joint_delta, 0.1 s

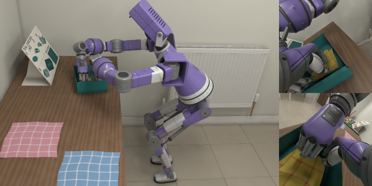R joints 112 18 -62 61 99 -85 -60, 601 -13 60, 0 0 -100, -16 99 0, 11, tips 15 35 124, 21 62 126, 4 61 125, -12 57 122. L joints 126 32 -90 96 102 -54 -20, 524 -23 62, 0 0 -100, -16 99 0, 18, tips 15 -31 125, 21 -63 126, 4 -63 125, -12 -64 122. Torso joints 270. Base. Camera 455 1676 1051, -11 -84 -54, -99 9 6

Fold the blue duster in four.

R511498504498504489507506t500495500i500501500m500503501r500507500 L518502497502515495501499t500500500i500500500m500500501r500501500 T501 B500500500
